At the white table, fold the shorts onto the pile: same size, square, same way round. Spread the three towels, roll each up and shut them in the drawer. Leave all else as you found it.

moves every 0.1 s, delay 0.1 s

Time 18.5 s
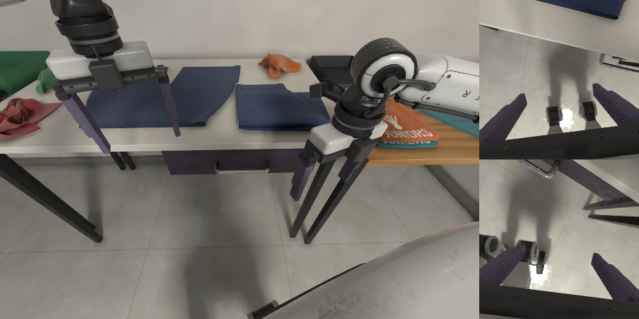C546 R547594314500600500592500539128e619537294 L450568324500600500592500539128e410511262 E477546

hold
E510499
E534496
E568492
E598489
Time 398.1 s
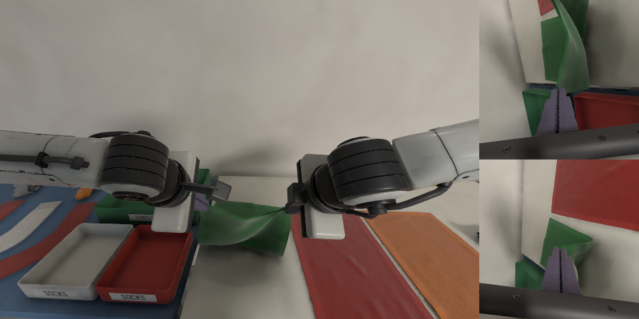C526 R530579336495575566497566425001e598498269 L478579339509575565497566425002e399516278 E500526

R500522479494500500500 L500521479494500500500
R501522479494500500500 L501521479493500500500
R501522479494500500500 L501522479494500500500
R500521480494501501500 L501522479494500500500
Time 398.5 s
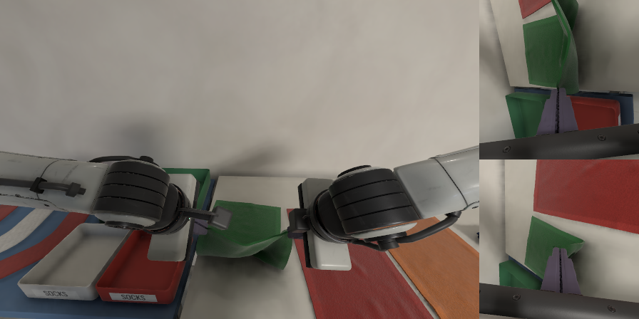C526 R530590326495581559497558419001e599501271 L479589328509581558497559419002e399519280 E500526

R500521480494501500500 L500521479494500501500e503503503
R500521479495500500500e496503505 L500521479494500501500e503503503
R500522479494500500500e497504506 L500521479494500500500e502505504
R499521479494500501500e498506507 L500521479494500500500
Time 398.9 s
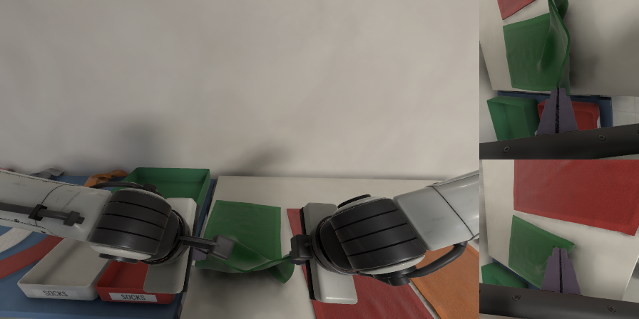C526 R530598318495585553496553415001e598502273 L479597320509585552497553415002e400521281 E500526

R499521479494500501500e498507507 L500522479493500500500
R500522479494500500500e497508507 L500521480493500500500
R499521480494500500500e496508508 L500521479494500500500
R499521479494500500500e496509509 L500521479494500501500
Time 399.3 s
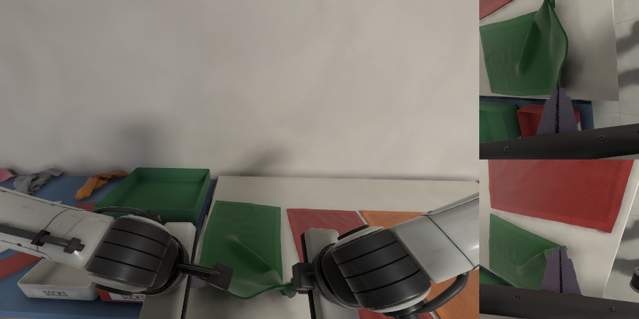C526 R530607309495589545496545411001e597505276 L479607311509589544497544410002e401524282 E500526

R499521479494500501500e497510509 L499522479494500501500
R499522479494500501500 L499522480494500500500
R499522480494499500500 L499521480494500500500
R499521481494500500500e499518511 L499521480494500500500
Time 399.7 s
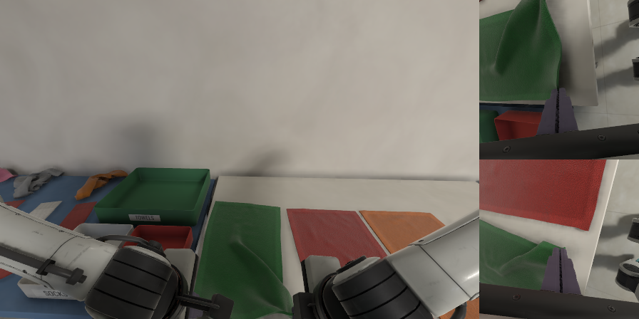C526 R530616300494593537495537407001e595510280 L478616303508593537497537407002e402529285 E500526

R499517484495500500500e503520509 L500517483495500500500
R499512488496500501500e504516505 L500512488496500500500
R500506494e503510502 L499506494
R500502498499500500500
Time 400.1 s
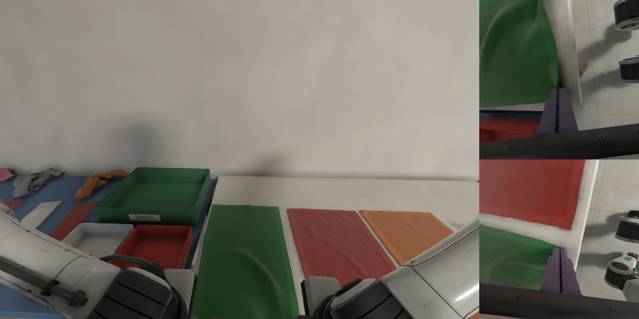C526 R529623294494595531495531405001e595517284 L478622296508595531497531405002e403533286 E500526

hold
hold
E500502
E500518
E500543
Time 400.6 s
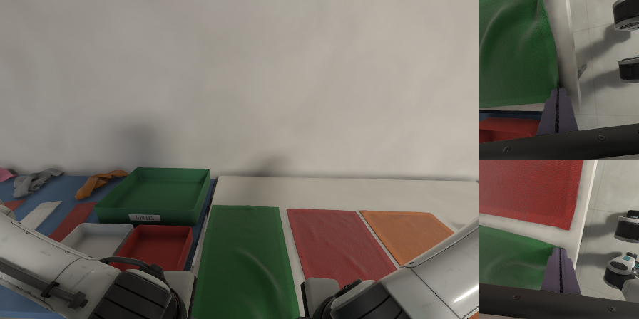C526 R529623294494595531496531405001e595518284 L478623296508595530497531405002e403533286 E500526

E500563
E500565
E500546
hold
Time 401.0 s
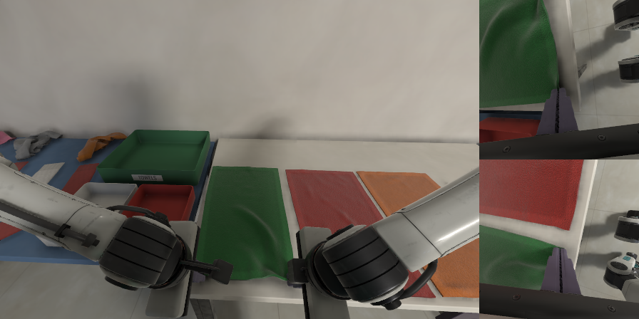C538 R530618295494595531495531405001e595513285 L478617297508595530496531405002e403528287 E500538

hold
hold
hold
hold
hold
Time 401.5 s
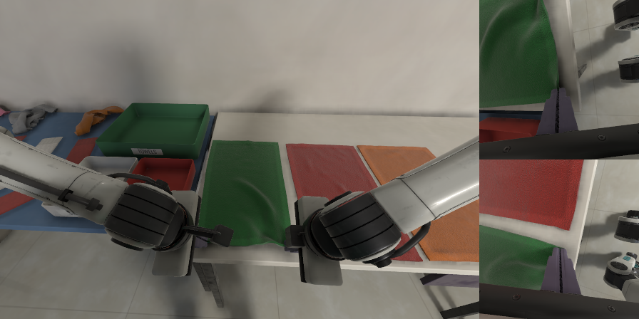C543 R530616296494595531495531405001e595511285 L478615298508595530496531405002e403526288 E500543

R502500499 L497501500
R505500499 L494501499
R506500499 L493502499
R505501498e509507498 L492501499
R503501499 L494501499
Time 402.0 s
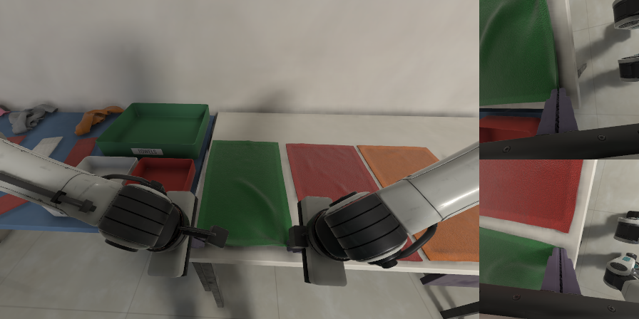C543 R531616295494595531495531405001e597511284 L476616298508595531496531405002e401526287 E500543

hold
hold
hold
R501500500500500500529 L499501500500500501528
hold
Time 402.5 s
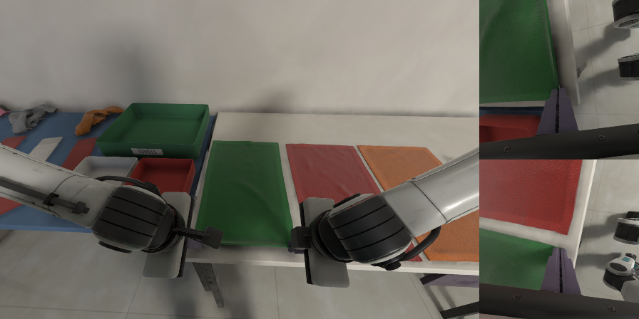C543 R532616295494595531495531405001e599513284 L475616297509595530496531405002e399526286 E500543

hold
hold
L500500500
hold
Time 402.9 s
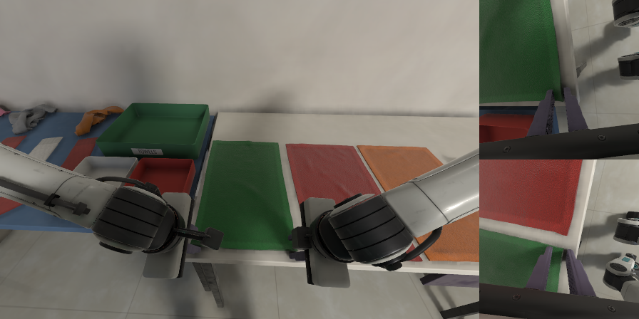C543 R532616295494595531495531405030e599513284 L475616297508595531496531405029e400526286 E500543

hold
hold
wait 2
R501492500498500500500 L499492501498500499500
R501482501495499501500 L498483502495501498500
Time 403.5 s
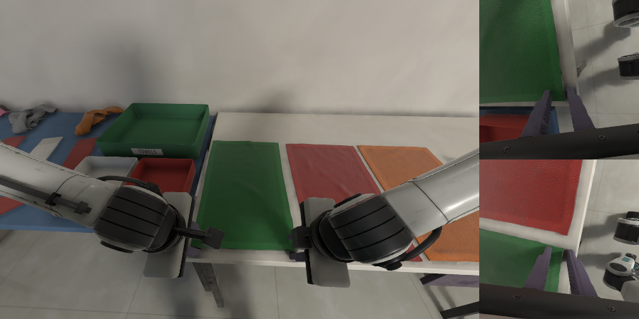C543 R532615295494595530495530405030e600512283 L475615297508595529496530405030e399525286 E500543

R502475503494499502500 L496475503493501497500
R504473504493499503500 L495473504493501497500
R507474508495499504500 L494473509495501497500
R509475512498499504500 L492475514498501497500
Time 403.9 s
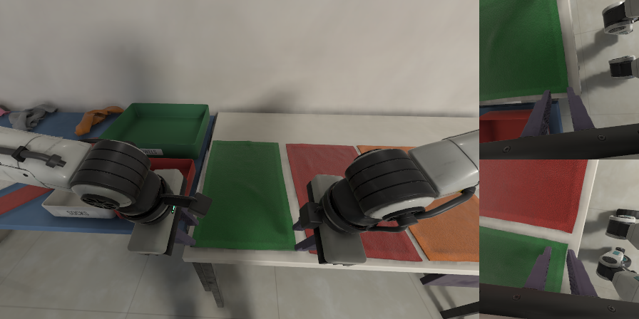C543 R534605297490597522496522402030e606507277 L473605299513597521496522402030e393522280 E500543

R511478517500499503500 L490478519500501497500
R513480521501499503500 L489481522500500497500
R513485521 L490485521500500497500
R510490516500500501500e507501491 L492490517e493498493
